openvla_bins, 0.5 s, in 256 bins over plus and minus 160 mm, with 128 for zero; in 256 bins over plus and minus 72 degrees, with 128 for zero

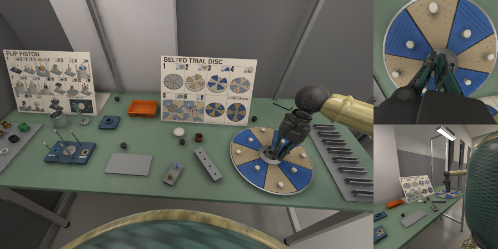R 355 109 656, -12 81 57, -86 -37 35, 8. Base. Head 17 47. Camera 610, 0 -69 -73

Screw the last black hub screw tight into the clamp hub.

122 120 135 128 195 199 0 128 128 128 128 128
